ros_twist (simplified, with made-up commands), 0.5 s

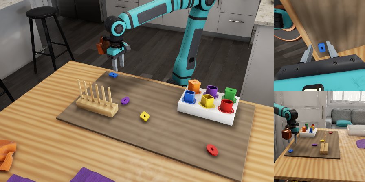R 437 -142 956, 0 1 -100, 100 8 0, 46. Camera 1287 686 1652, -62 -52 -59, -62 78 -4

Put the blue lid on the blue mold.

twist: {linear: {x: 0.005, y: -0.040, z: -0.046}, angular: {x: 0.01, y: 0.01, z: -0.01}}
gripper: {position: 0.046}
